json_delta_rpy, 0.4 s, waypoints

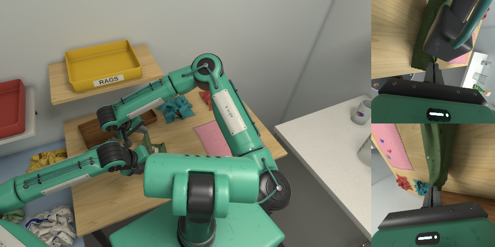R 577 -91 141, 14 -59 -79, 13 81 -58, 2. L 405 -43 151, 10 -59 -80, -13 -80 58, 3. Base. Camera -78 112 921, 57 -36 -74, -53 -85 1

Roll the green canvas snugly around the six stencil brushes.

{"right": {"position": {"x": 0.0, "y": -1.9, "z": 2.9}, "rotation": {"roll": -0.5, "pitch": 0.0, "yaw": 0.1}, "grip": 0.03}, "left": {"position": {"x": -0.4, "y": -2.5, "z": 2.0}, "rotation": {"roll": -0.3, "pitch": -0.1, "yaw": 0.1}}}
